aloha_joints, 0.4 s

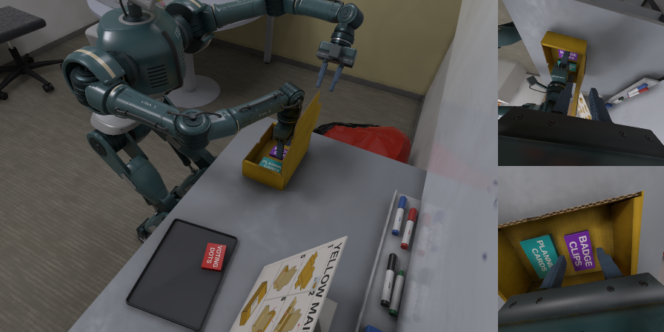R joints 81 -1 -83 62 79 -92 61, 515 53 788, 0 0 -100, -2 100 0, 57. L joints 107 39 -100 62 136 -82 -68, 576 186 975, 0 -62 -79, 100 -1 0, 32. Torso joints 257. Base. Camera 773 -712 1531, -31 62 -72, 88 47 3
[1.859, 0.684, -1.744, 1.083, 2.376, -1.429, -1.195, 0.29, 1.417, -0.018, -1.442, 1.077, 1.377, -1.609, 1.057, 0.52, 0.257, 0.000, 0.000, 0.000]

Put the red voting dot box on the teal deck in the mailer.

[1.858, 0.683, -1.744, 1.083, 2.376, -1.428, -1.195, 0.29, 1.494, 0.109, -1.369, 1.224, 1.436, -1.720, 1.055, 0.86, 0.258, 0.000, 0.000, 0.000]
